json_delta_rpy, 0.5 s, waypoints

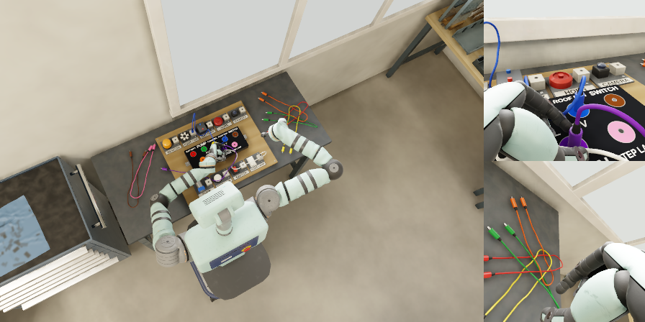R 358 -501 1061, -17 -19 -97, 77 -64 0, 11, tips 13 23 104, 13 56 105, 5 37 63. L 461 -227 887, -4 -73 -69, -100 3 2, 11, tips 13 -22 104, 13 -56 105, 5 -36 63. Base. Camera -148 141 2694, 26 -22 -94, -47 -88 7

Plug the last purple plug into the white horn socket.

{"right": {"position": {"x": 0.0, "y": 0.0, "z": -0.2}, "rotation": {"roll": -0.1, "pitch": 0.0, "yaw": 0.0}, "thumb": {"thumb_x": -0.1, "thumb_y": -0.4, "thumb_z": 0.1}, "index": {"index_x": 0.3, "index_y": 0.3, "index_z": 0.4}, "middle": {"middle_x": -0.1, "middle_y": 0.0, "middle_z": 0.2}}, "left": {"position": {"x": 3.9, "y": 37.4, "z": 68.5}, "rotation": {"roll": 6.4, "pitch": -0.1, "yaw": -2.8}, "thumb": {"thumb_x": -0.3, "thumb_y": 0.0, "thumb_z": 0.0}, "index": {"index_x": -0.1, "index_y": 0.4, "index_z": 0.0}, "middle": {"middle_x": 0.1, "middle_y": 0.0, "middle_z": 0.2}}, "base": {"forward": 0.0, "left": 0.1, "turn_left": 0.0}}
